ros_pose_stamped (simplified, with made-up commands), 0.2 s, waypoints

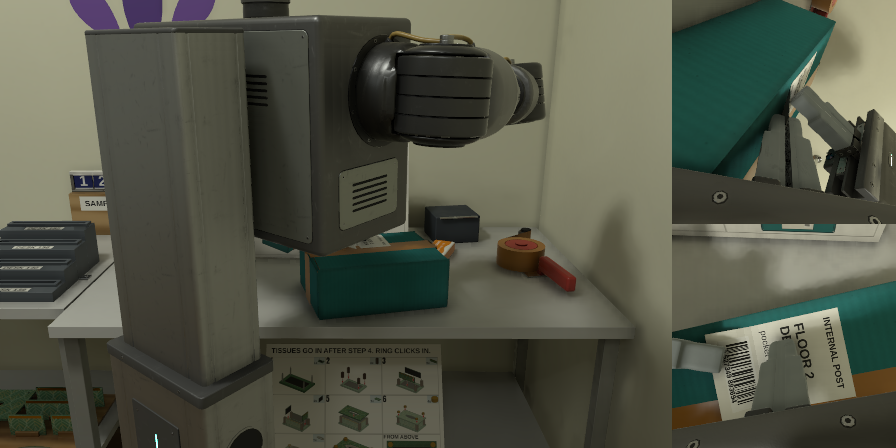R 428 134 120, 26 33 -91, 79 -61 0, 0. L 387 181 119, 46 -83 -32, 27 -21 94, 2. Base. Camera -523 -612 517, 72 62 -30, 65 -76 -1
right_pose: {position: {x: 0.4276, y: 0.1339, z: 0.1203}, orientation: {x: -0.876, y: -0.431, z: -0.193, w: 0.094}}
right_gripper: {position: 0.0000}
left_pose: {position: {x: 0.3869, y: 0.1809, z: 0.1193}, orientation: {x: 0.770, y: 0.256, z: 0.108, w: 0.574}}
left_gripper: {position: 0.0018}
base: {forward: 0.0000, left: 0.0000, turn_left: 0.000}

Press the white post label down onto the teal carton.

right_pose: {position: {x: 0.4273, y: 0.1345, z: 0.1166}, orientation: {x: -0.878, y: -0.428, z: -0.193, w: 0.095}}
left_pose: {position: {x: 0.3866, y: 0.1810, z: 0.1202}, orientation: {x: 0.770, y: 0.257, z: 0.106, w: 0.575}}
left_gripper: {position: 0.0098}
base: {forward: 0.0001, left: 0.0000, turn_left: 0.000}
